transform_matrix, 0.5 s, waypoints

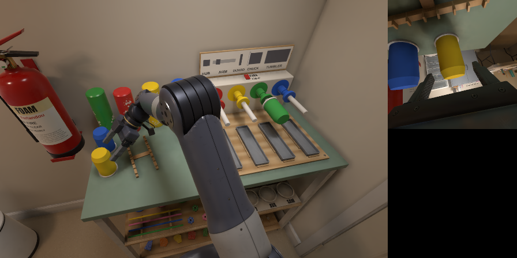R 518 342 108, -26 72 -64, -94 -35 -1, 86. Base. Head -12 44. Camera 22 137 637, 70 -15 -70, -21 -98 0
matrix: 0.231 -0.937 -0.262 0.518 -0.601 -0.349 0.719 0.342 -0.765 -0.009 -0.643 0.108; gripper: 0.086
base: 0.000 0.000 0.000
head: -0.210 0.768

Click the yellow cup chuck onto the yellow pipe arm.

matrix: 0.231 -0.937 -0.262 0.503 -0.601 -0.349 0.719 0.385 -0.765 -0.009 -0.644 0.056
